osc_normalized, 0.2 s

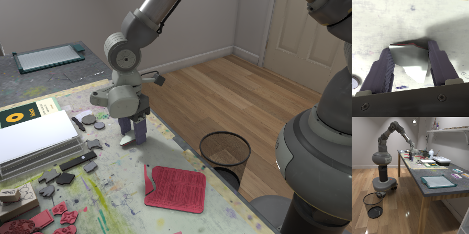R 547 85 774, 0 0 -100, -86 51 0, 49. Camera 319 594 1215, 18 -79 -58, -98 -21 -1

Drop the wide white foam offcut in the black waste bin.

[-0.006, -0.011, 0.109, 0.000, 0.000, 0.000, -0.03]
